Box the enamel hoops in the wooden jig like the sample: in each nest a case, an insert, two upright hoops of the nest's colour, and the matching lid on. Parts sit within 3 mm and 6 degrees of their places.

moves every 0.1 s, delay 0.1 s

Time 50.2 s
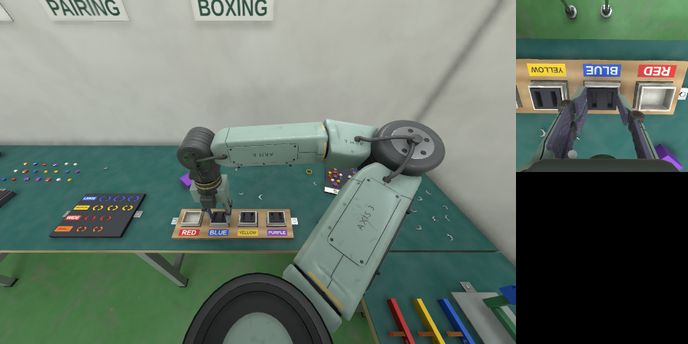C545 R469615320500600500400500499045e559549309 E500545

hold
hold
R504496500500501500500
R510488499
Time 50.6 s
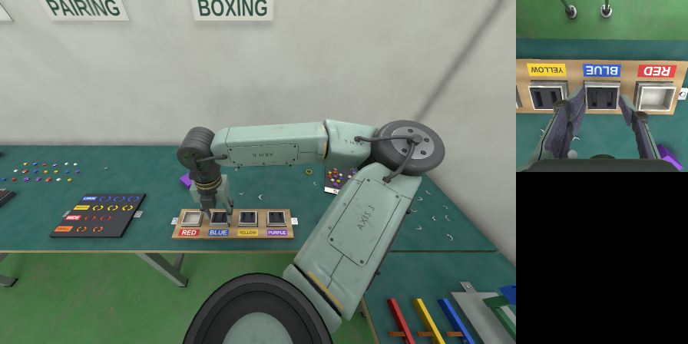C545 R469615320500600500400500499054e559549309 E500545

R523484499500503500505
R541486499500504500500
R554490498499505500500
R558493497499505500500e539517446
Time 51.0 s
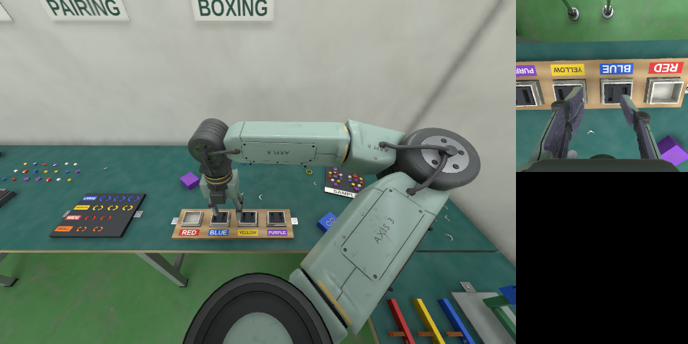C545 R479610320500600500400500503059e568549299 E500545

R559494497500506499500e535519444
R560496498500506499500
R561497498500505499500
R561498498499505500500
